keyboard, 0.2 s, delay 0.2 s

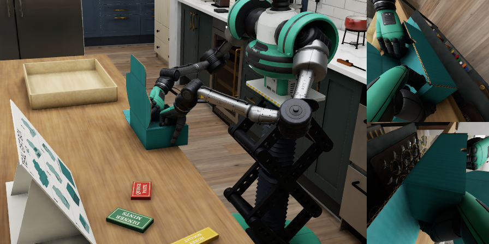R -142 680 1640, -74 64 -23, 31 2 -95, 0, tips 15 39 124, 21 51 126, 3 51 124, -12 50 121, -28 50 110. L -23 677 1460, -19 96 -19, 38 -11 -92, 4, tips 13 -33 124, 22 -52 122, 6 -52 122, -11 -48 62, -22 -41 51. Base. Camera 1552, 1 39 92, 100 -2 0

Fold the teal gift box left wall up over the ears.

R> ring 0 2 0 little -1 0 0 L> f1 x4
